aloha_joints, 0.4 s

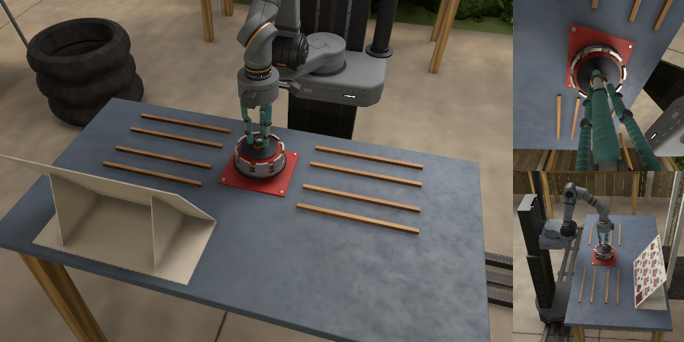R joints 34 -31 1 127 -16 61 15, 438 -104 119, 1 0 -100, -57 -82 -1, 36. Torso joints 725. Base. Camera 1309 147 893, -68 -21 -70, -27 96 -2
[0.602, -0.535, 0.018, 2.209, -0.280, 1.061, 0.256, 0.28, 0.725, 0.000, 0.000, 0.000]

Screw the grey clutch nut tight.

[0.714, -0.702, 0.055, 2.163, -0.280, 1.077, -0.593, 0.28, 0.725, 0.000, 0.000, 0.000]
